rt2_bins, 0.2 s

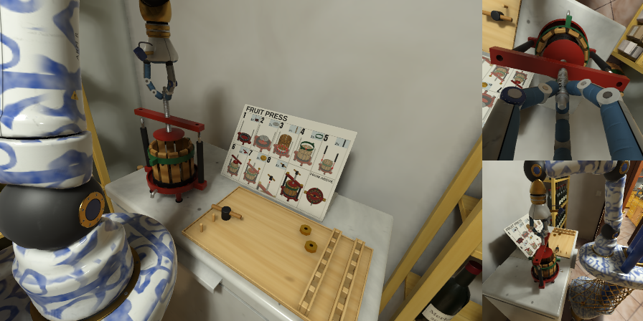R 430 231 340, 0 0 -100, 14 99 0, 10, tips 0 -14 146, 11 7 146, -10 6 146. Base. Camera 9 -330 514, 72 48 -50, 58 -81 5

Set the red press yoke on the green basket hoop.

0 128 128 128 128 128 128 220 128 128 128 128 128 128 128 128 128 128 128 128
